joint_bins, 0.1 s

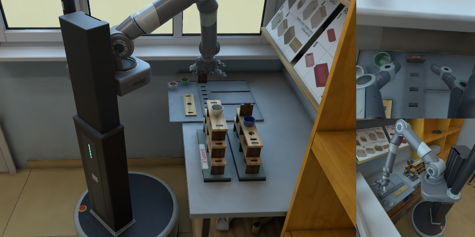R joints 41 51 29 116 67 14 -54, 616 -4 102, 40 43 -81, 74 -68 0, 67, tips 0 -46 175, 30 124 157, 0 44 178, -30 125 157. Torso joints 861. Base. Camera -738 -1117 1015, 59 57 -58, 70 -71 1

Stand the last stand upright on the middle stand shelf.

129 128 128 128 128 128 128 113 128 128 128 128 128 128 128 128 128 128 128 128 128 128 128 128
